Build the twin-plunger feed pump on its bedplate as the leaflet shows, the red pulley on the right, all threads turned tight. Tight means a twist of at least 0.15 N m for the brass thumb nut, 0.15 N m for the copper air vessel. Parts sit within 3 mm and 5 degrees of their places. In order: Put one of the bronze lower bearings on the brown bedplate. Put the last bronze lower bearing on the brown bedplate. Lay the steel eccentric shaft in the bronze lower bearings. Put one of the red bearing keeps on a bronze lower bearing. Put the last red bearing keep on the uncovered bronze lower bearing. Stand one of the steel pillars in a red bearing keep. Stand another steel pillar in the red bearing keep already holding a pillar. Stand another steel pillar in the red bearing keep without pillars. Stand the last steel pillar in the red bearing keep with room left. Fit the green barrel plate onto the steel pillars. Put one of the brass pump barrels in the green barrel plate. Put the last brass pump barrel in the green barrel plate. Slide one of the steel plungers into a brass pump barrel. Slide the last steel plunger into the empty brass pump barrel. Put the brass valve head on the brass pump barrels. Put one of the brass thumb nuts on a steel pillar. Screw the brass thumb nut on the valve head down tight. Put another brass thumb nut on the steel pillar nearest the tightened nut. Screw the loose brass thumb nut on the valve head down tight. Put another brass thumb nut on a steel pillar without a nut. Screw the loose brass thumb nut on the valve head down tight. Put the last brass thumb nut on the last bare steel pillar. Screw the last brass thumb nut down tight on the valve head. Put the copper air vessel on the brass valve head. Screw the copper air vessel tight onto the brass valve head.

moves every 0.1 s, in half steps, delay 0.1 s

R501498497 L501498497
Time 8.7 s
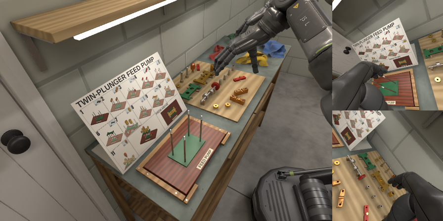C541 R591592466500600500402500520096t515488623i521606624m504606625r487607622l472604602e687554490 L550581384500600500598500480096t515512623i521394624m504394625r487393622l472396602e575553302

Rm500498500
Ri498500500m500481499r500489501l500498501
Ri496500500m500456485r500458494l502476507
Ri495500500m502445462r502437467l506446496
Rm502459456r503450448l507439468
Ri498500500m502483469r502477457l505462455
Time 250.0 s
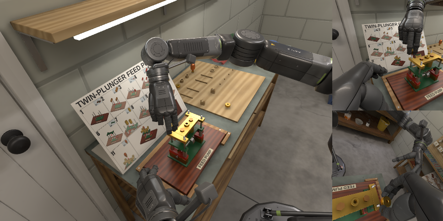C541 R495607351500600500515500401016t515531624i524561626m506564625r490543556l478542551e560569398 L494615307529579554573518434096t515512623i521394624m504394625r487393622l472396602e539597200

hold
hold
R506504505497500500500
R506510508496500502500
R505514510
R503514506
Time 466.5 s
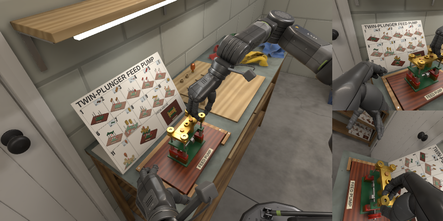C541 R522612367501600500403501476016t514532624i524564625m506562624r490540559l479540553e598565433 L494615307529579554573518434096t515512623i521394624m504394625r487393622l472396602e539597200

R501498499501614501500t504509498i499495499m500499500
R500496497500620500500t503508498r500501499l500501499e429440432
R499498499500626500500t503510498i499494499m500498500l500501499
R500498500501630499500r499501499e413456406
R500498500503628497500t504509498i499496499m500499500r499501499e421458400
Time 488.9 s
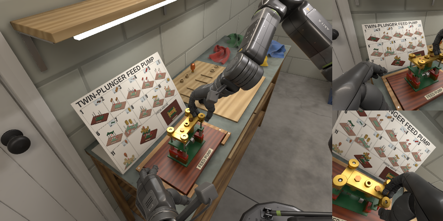C541 R522613367500600500421500562028t515525625i524568626m507568625r490541563l478540557e586541412 L494615307529579554573518434096t515512623i521394624m504394625r487393622l472396602e539597200

R503498503499390501500r500500502e560558574
R501500501500394500500m500501500l500500501
R501498501499400501500r500499501
R501498501497406500500l500499501
R500498503497408500500e504568531
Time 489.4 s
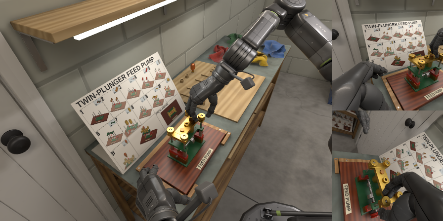C541 R522613366500600501405500469028t515525625i524568626m506568625r490540566l478540559e600556431 L494615307529579554573518434096t515512623i521394624m504394625r487393622l472396602e539597200

R501498501499406499500e480592525
R501500501500408500500e467592513
R501500501500438500500
R501498501499472501500
hold
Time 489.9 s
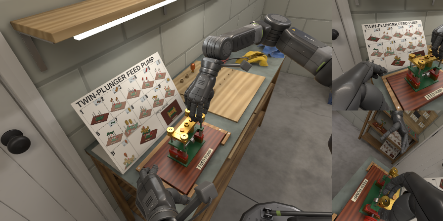C541 R522613367500600500443500418028t515525625i524568626m506568625r490540566l478539559e596571434 L494615307529579554573518434096t515512623i521394624m504394625r487393622l472396602e539597200

hold
R501498499500500500500
hold
R503498497
hold
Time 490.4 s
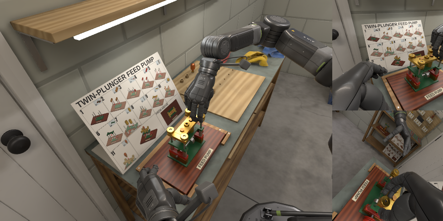C541 R522613367500600500444500417028t515525625i524568626m506568625r490540566l478539559e596571434 L494615307529579554573518434096t515512623i521394624m504394625r487393622l472396602e539597200

R504498498
hold
hold
Rt500507500i500494500m500495500
hold
Rt500506500i500494500m500495500
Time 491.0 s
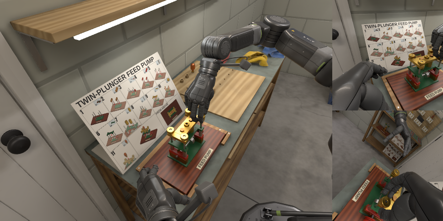C541 R522613366500600500444500417026t515526625i524567626m506567625r490540566l478539559e596571434 L494615307529579554573518434096t515512623i521394624m504394625r487393622l472396602e539597200

Rt500501500i500494500m500495500
Rt500503499i499498500m500499500
Rt501514496i499494498m500495498r500500499l501500499
Rt503526491i498490496m499490495r500500497l501500497
Rt503532487i498486494m499486493
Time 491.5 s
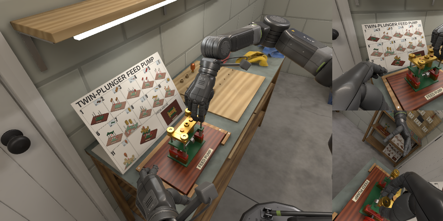C541 R522613366500600500444500417017t515530625i524561626m507563626r490540565l479539559e596571434 L494615307529579554573518434096t515512623i521394624m504394625r487393622l472396602e539597200

R500498500500518500500r500500497l501500497
R500498500500552500500t501523492i498490497m500489496r500500497l501501498e519472503
R501496499500580500500t502526490i497489496m500488495l501501498
R501496499500592500500t502529488i497488495m499486494r500500497l500500498
R501498499500592500500l500500498e501450484
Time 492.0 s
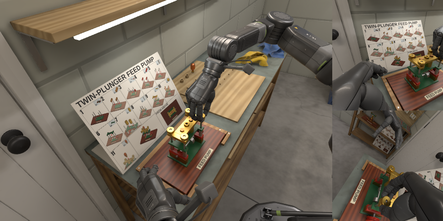C541 R522613366500600500423500436015t515531624i524560625m507563625r490540561l479540555e599567434 L494615307529579554573518434096t515512623i521394624m504394625r487393622l472396602e539597200

R500496500500586500500t504522493i498492497m499488495r500501497l500500498
R500496503500558503500l500501498
Rt509525491i498491497m500486494
R502496504500506500500t510528489i497489496m499485493r499501499
Rt511531487i497488495m499484492l500501499
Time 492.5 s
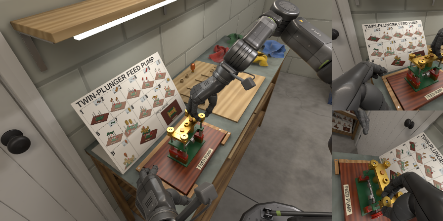C541 R522613366499600500401499486014t510532624i525559625m507563625r491541557l479541552e598559431 L494615307529579554573518434096t515512623i521394624m504394625r487393622l472396602e539598200

Ri497487495r499501499
Rt511529488m499485493r500501499
Rt505514496i498494498m499493497
Rt499500500i499500500m499500500r500500501l500499501
Rt500499500i499501500m500501500r500499501
Rt500499500i500502500m501502500
R503498503500480500500t501499500i500502500m501502500
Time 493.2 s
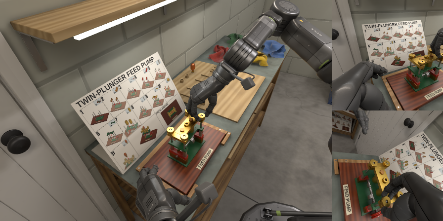C541 R522613366500600500401500486018t510530624i524562625m506564626r490541557l478541552e598559431 L494615307529579554573518434096t515512623i521394624m504394625r487393622l472396602e539598200

R503498500500446500500t500497500i500503500m500503500
R503498500500418500500t502494500i500506500m500504500r500500502l501499502
R501500501500408500500t503496500i499505500m500502500r500499506l501498503
R501498501500406500500t504498500l501499505e481570509
R500498500497416500500r500500503e469578504
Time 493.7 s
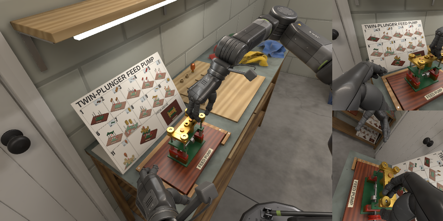C541 R522613366500600501416501445028t512525624i524568625m506569625r490540560l479539554e599565433 L494615307529579554573518434096t515512623i521394624m504394625r487393622l472396602e539598200

R503498500497446500500r500500502l500500502
Rr500500502l500500502
Rr500500502
Rr500500502l500500502
hold
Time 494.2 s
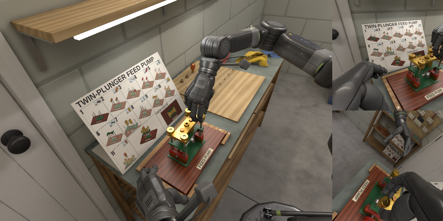C541 R522612366500600500444500417029t515525624i523569625m506568625r490540565l479539558e595575434 L494615307529579554573518434096t515512623i521394624m504394625r487393622l472396602e539597200

hold
R499500501
hold
R500500500
hold
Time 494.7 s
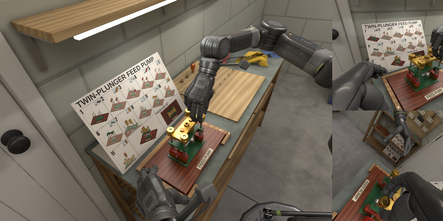C541 R522613366500600500444500417029t515525624i523569625m506568625r490540566l478539559e595575434 L494615307529579554573518434096t515512623i521394624m504394625r487393622l472396602e539597200

hold
Rt500506500i500495500m500495500
hold
Ri500495500m500494500
Rt501500500i500495500m500494500
Ri500495500m500494500
Rt500503499i500499499m500498499
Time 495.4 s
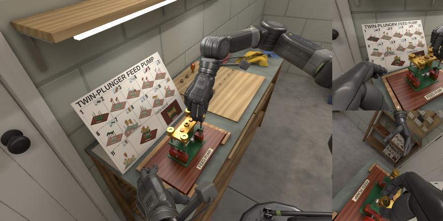C541 R522613367500600500444500417019t515528625i524563626m506563626r490540566l478539559e595575434 L494615307529579554573518434096t515512623i521394624m504394625r487393622l472396602e539597200

Rt501515496i499496498m500495497r500500499l500500499
Rt502526491i498491496m499491494r500500497l501500497
Rt503532487i498487495m499486493
Rt502526490i498488496m499488494r500500497l501501497
R501496499500520500500t501520493i499490497m500491496r500500497l501501497
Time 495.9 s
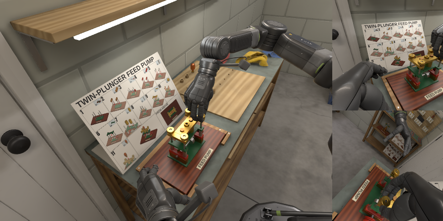C541 R522613367500600500444500417015t515531624i523562625m506561625r490540563l479539557e595575434 L494615307529579554573518434096t515512623i521394624m504394625r487393622l472396602e539597200

R501496499500554500500e521474506
R503496500501582501500r500500497l500500498
R503496500501594501500t503521493i498492497l500500498
R501498499500598500500t506520494m499489496r500501497l500500498
R500496500499586501500t510524492i498490497m499485494l500501498
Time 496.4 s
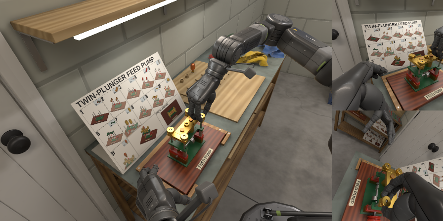C541 R522613366500600501410500456015t509532623i524560625m507563625r490540559l479540553e598568434 L494615307529579554573518434096t515512623i521394624m504394625r487393622l472396602e539597200

R500496503499552501500t512526490i498489496m499484492
R501496499t514528489i497487495m499486493r499501499
R503496497500504500500l500501499
Rt515527489m500488495r500501499
Ri497485495m501490496r500501499
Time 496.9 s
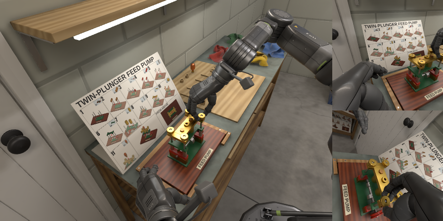C541 R522613367499600500401499486012t508533623i524562625m505558624r490541557l478541551e596566432 L494615307529579554573518434096t515512623i521394624m504394625r487393622l472396602e539597200

Rt513523491i497487495m500492496
Rt505510497i499494498m499496498
Rt499500500i500500499m499500500r500499501
R503498497t500499500i500501500m500501500
R503498497500498497500t501499500i500502500m500501500
R503498497500470497500t501498500i500502500m500502499
